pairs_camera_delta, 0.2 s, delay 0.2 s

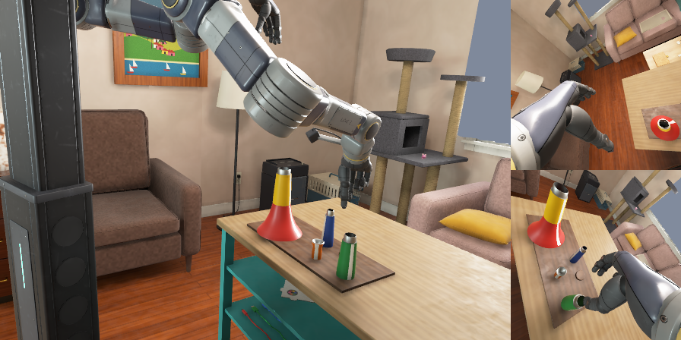R 230 73 964, -5 97 25, 29 -23 93, 53, tips 15 13 124, 24 81 125, 6 81 126, -10 40 66, -22 39 60. L 38 -415 1179, -6 97 25, -60 16 -78, 96, tips 15 12 123, 21 -106 124, 4 -106 125, -13 -107 122, -28 -104 102. Camera 1272, 6 -97 -25

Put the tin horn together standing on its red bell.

R: position x=+13 y=+59 z=-12 rotation rx=-0.5 ry=+9.0 rz=+2.8 grip=+1 thumb thumb_x=+0 thumb_y=+0 thumb_z=+0 index index_x=+0 index_y=+0 index_z=+0 middle middle_x=+0 middle_y=+1 middle_z=+0 ring ring_x=-1 ring_y=+0 ring_z=+0 little little_x=+0 little_y=+0 little_z=+0 | L: position x=+0 y=+0 z=+1 rotation rx=+0.0 ry=+0.0 rz=+0.0
